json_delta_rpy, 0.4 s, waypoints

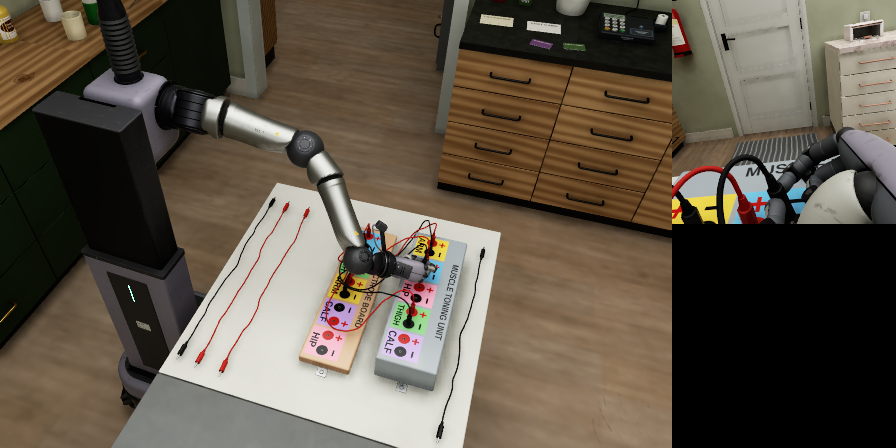R 56 -771 107, 81 -27 -52, -30 -95 3, 2, tips 14 28 90, 16 47 92, 6 38 52, -8 37 47. Base. Camera -942 -895 1185, 68 25 -69, 35 -94 1

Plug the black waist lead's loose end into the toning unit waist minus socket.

{"arm": {"position": {"x": -2.7, "y": -0.1, "z": -7.8}, "rotation": {"roll": 0.6, "pitch": -1.4, "yaw": -0.4}, "grip": 0.00, "thumb": {"thumb_x": 1.7, "thumb_y": 11.7, "thumb_z": -5.4}, "index": {"index_x": 1.9, "index_y": -10.7, "index_z": -6.8}, "middle": {"middle_x": 0.0, "middle_y": 0.0, "middle_z": 0.1}, "ring": {"ring_x": 0.0, "ring_y": 0.0, "ring_z": 0.1}}, "base": {"forward": -0.1, "left": 0.1, "turn_left": 0.0}}
